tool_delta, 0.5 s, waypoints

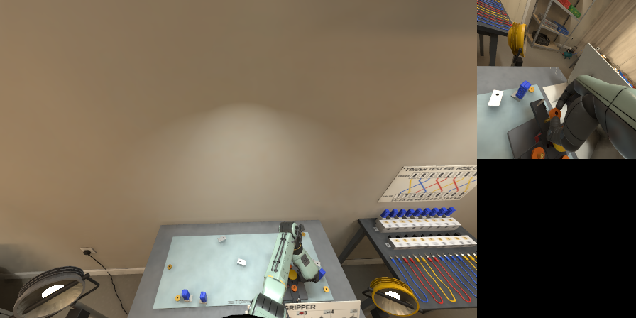R 311 937 338, 0 100 0, 60 0 -80, 9, tips 22 36 129, 24 74 131, 8 54 76, -13 51 67. Base. Camera 1070, 0 60 80, 100 0 0

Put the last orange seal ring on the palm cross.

R498501522500500501491t500503499i501495498m500499501r500499501 B500500500
